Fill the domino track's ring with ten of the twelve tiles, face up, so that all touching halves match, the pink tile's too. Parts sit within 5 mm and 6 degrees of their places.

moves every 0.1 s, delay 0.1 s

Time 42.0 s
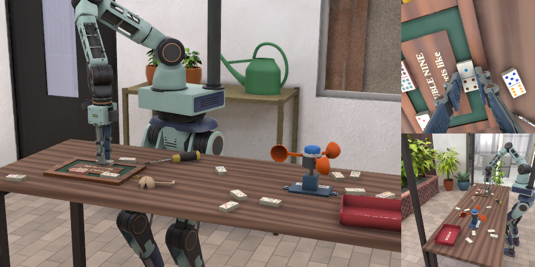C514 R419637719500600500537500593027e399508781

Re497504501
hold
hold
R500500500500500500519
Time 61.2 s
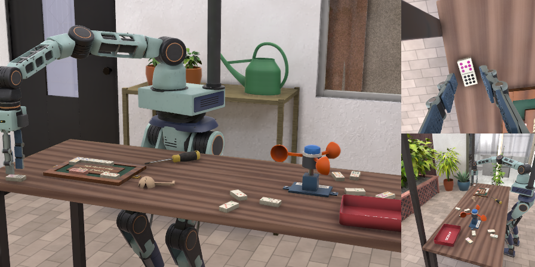C514 R353634685500600500523500597046e394544761

R501507499
R500513500
R500513500
R500510500
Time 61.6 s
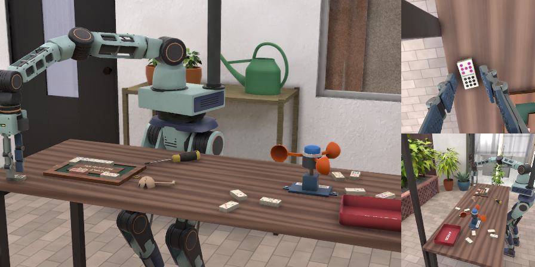C514 R353638685500600500523500597046e394546760

R500506500
hold
hold
hold
R500499500500500500460
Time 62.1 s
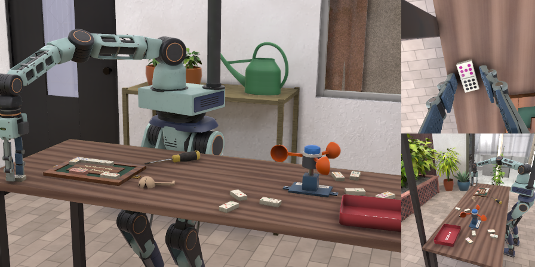C514 R353639685500600500523500597046e394547760

R500500500500500500460
R500500500500500500460
R500500500500500500466
hold
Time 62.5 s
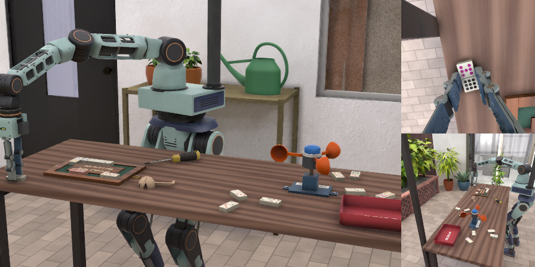C514 R353639685500600500523500597027e394547760

hold
R501497500
R501493500
R505486502e497490508
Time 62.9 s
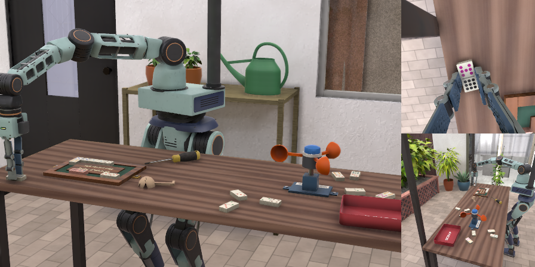C514 R354638685500600500523500597027e394546760

R512479505500501500500e495481514
R522478509500503500500
R533483515500505499500
R542490519500505499500
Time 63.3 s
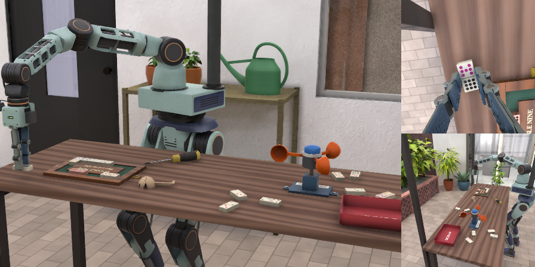C514 R361630688499600500526500597027e392538765

R544496521500505499500
R542500520501505499500e500479518
R537503517501505498500
R530505513500504499500
